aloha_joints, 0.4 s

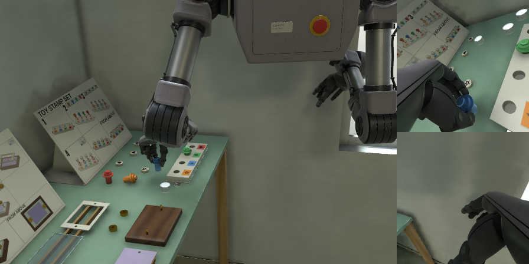R joints -23 0 137 21 -70 24, 361 -179 232, 10 57 -82, 98 -19 -1, 96, tips 15 -12 123, 26 105 124, 5 106 125, -16 106 122, -40 102 103. L joints -45 16 115 -25 -48 67, 217 393 81, 1 1 -100, -77 -64 -2, 30, tips 15 -24 124, 22 -69 126, 5 -69 125, -11 -41 60, -27 -38 55. Torso joints 570. Base. Camera -1129 215 759, 92 2 -39, 1 -100 -4
[-0.780, 0.271, 2.005, -0.445, -0.837, 1.167, 0.31, 0.015, -0.024, 0.124, 0.022, -0.069, 0.126, 0.005, -0.069, 0.125, -0.011, -0.041, 0.060, -0.027, -0.038, 0.055, -0.400, 0.000, 2.400, 0.370, -1.228, 0.424, 1.00, 0.015, -0.012, 0.123, 0.026, 0.105, 0.124, 0.005, 0.106, 0.125, -0.016, 0.106, 0.122, -0.040, 0.102, 0.103, 0.570, 0.000, 0.000, 0.000]

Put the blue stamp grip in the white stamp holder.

[-0.538, -0.005, 1.953, -0.513, -0.941, 0.895, 0.16, 0.016, -0.041, 0.120, 0.021, -0.061, 0.124, 0.005, -0.060, 0.123, -0.011, -0.042, 0.057, -0.027, -0.039, 0.053, -0.401, 0.001, 2.400, 0.372, -1.227, 0.424, 1.00, 0.015, -0.012, 0.123, 0.026, 0.105, 0.124, 0.005, 0.106, 0.125, -0.016, 0.106, 0.122, -0.040, 0.102, 0.103, 0.570, 0.000, 0.000, 0.000]
